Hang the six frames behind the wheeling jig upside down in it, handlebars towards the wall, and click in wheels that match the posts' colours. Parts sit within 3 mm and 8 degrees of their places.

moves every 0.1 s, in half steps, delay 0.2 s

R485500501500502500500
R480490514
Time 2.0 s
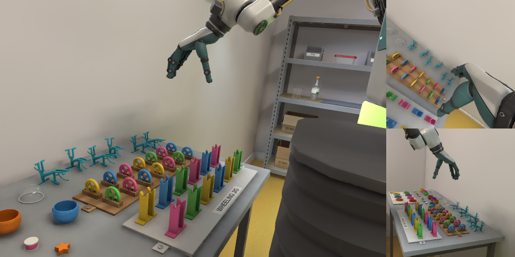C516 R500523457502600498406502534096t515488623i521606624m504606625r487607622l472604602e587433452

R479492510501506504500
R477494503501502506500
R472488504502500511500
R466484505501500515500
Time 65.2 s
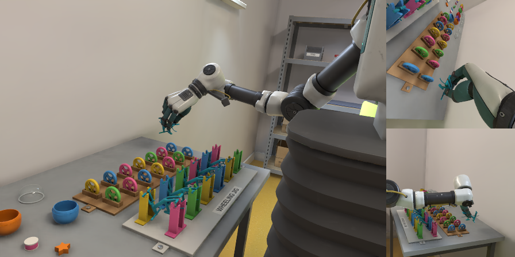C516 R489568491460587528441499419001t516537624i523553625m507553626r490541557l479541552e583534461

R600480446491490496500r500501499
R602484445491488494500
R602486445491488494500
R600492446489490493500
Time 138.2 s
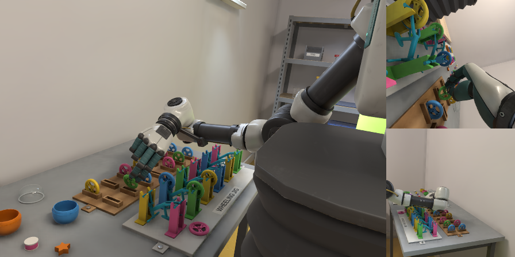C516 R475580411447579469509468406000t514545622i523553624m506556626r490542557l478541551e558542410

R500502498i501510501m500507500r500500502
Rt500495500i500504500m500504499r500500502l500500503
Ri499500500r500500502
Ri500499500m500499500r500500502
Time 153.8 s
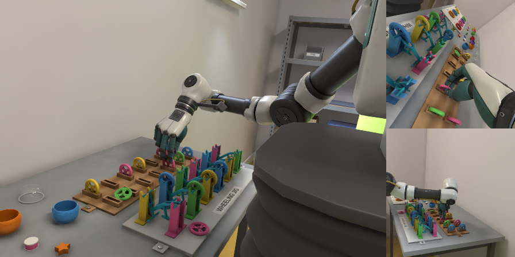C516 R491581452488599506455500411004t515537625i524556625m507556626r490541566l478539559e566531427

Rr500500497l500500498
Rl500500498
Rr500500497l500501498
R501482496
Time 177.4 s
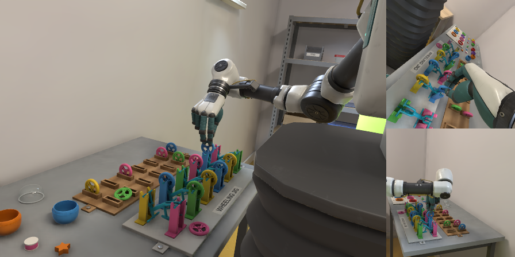C516 R518567453497600493457492410001t515537624i524554625m507554625r490543556l478542551e587525434

R500524498
R500520498
R503524497
R502524498
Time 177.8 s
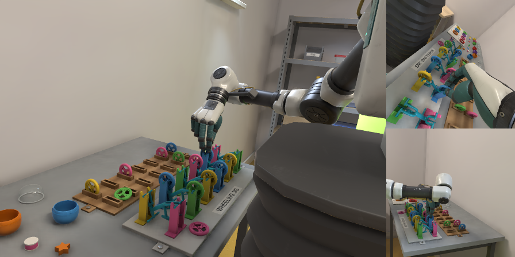C516 R518572453497600493457492410001t515537623i524554625m507554625r490543556l478542551e586527433

R500522498
R500510498
R500498498
R500486498
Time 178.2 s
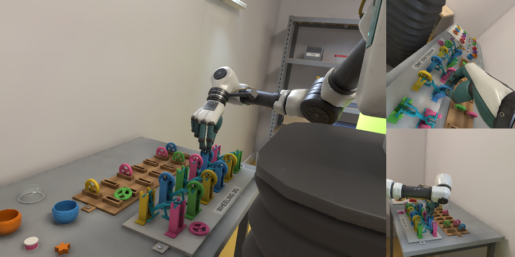C516 R518572453497600493457492410001t515537623i524554625m507554624r490543556l478542551e586527433

R500476498
R501476496
R501484496
hold
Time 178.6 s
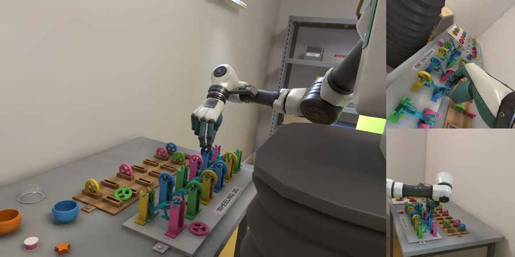C516 R518570453497600493457493410001t515537623i524554625m507554625r490543556l478542551e586527433

hold
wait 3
R498496498
hold
hold
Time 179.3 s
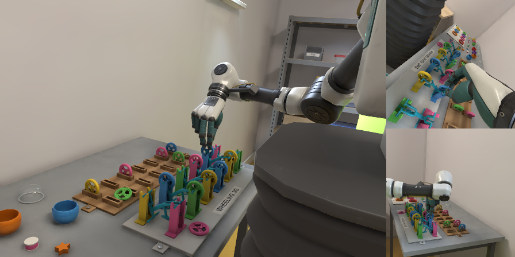C516 R518569453497600493457493410001t515537623i524554625m507554625r490543556l478542551e587526434

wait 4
R500510498
R500522498t502516494i498492497m499492496
R500520498t501505499i499497499m500497499
Rt500499500i500501500m500501500
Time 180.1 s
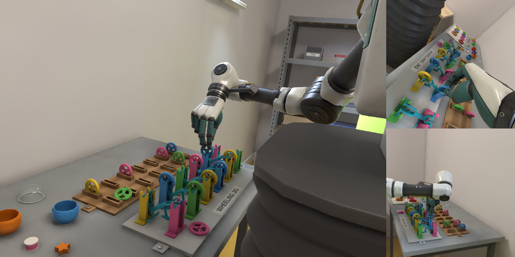C516 R518569453497600493457493410001t515537623i524554625m507554625r490543556l478542551e586526433

Rt500497500i500503500m500503500
Rt500495500i500505500m500505500
Rt500494500i500508500m500509500r500498503l500499504
Rt500493500i500508500m500507500r500497504l500499503
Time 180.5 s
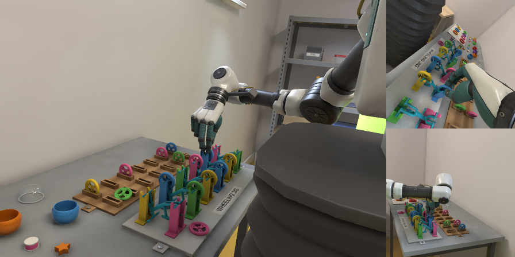C516 R518572453497600493457493410005t515535624i524556625m507556625r490543556l478542551e586527433

Rt499494500i500507500m499506500r500498506l501498506
Rt499499500i500502500m499502500l500500503
Rt500502500i500499500r500500503l500500503
Rm500499500r500500502l500500502
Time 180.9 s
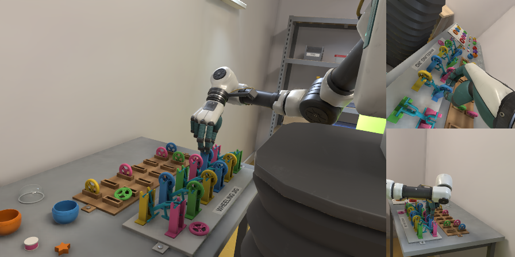C516 R518572453497600493457493410020t515528624i523564625m507563625r490540560l478540554e586527433

Rr500500502
Rr500500502
Rr500500502l500500501
R498482500
R496458501502500502500
R477450511505500505500l501499501
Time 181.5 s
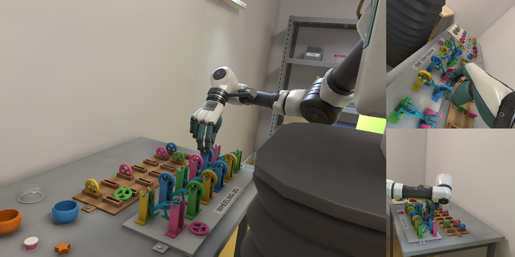C516 R518572453497600493457493410018t515530624i523563625m506564625r490540565l478540558e586527433

R451468526510502508500
R432498538512502509500
R425522541514502509500
R435532535512502509500
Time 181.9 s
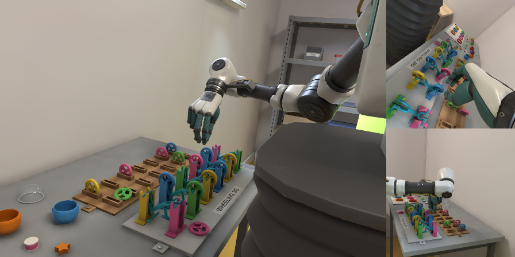C516 R513566456494600496456494410018t515530624i523563625m506563625r490540566l479539559e583525434

R449530528510502508500
R467520517509502506500
R484508507
R495500503
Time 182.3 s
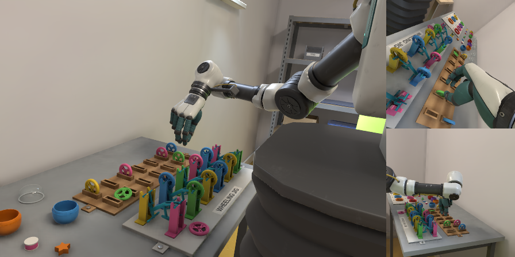C516 R500571464489599504455498410018t515530624i523563625m506563625r490540566l479539560e569524434

hold
R500498498
hold
hold
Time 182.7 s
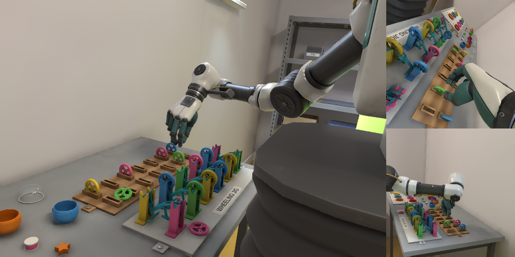C516 R498573466487599506455500411018t515530624i523563625m506563625r490540566l479539560e567524434

hold
R501512496
R501528496t500503500i500496500m500496500
R501538494
R501534496i500496500m500496500
